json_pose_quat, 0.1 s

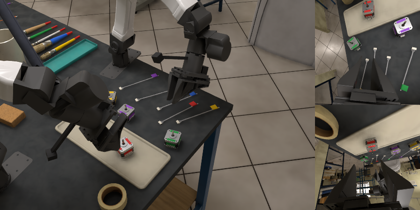R 307 -105 974, 28 58 -76, -91 42 -2, 68. L 369 126 951, 3 -54 -84, -78 51 -36, 30. Camera 663 -470 1581, -35 62 -70, 88 48 -2
{"right": {"position": [0.307, -0.105, 0.974], "rotation": [0.294, -0.511, 0.788, 0.176], "gripper": 0.068}, "left": {"position": [0.369, 0.126, 0.951], "rotation": [0.109, 0.418, -0.863, 0.262], "gripper": 0.030}}

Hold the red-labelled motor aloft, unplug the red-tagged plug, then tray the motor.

{"right": {"position": [0.298, -0.119, 0.981], "rotation": [0.280, -0.514, 0.792, 0.176]}, "left": {"position": [0.370, 0.132, 0.963], "rotation": [0.103, 0.410, -0.863, 0.276]}}
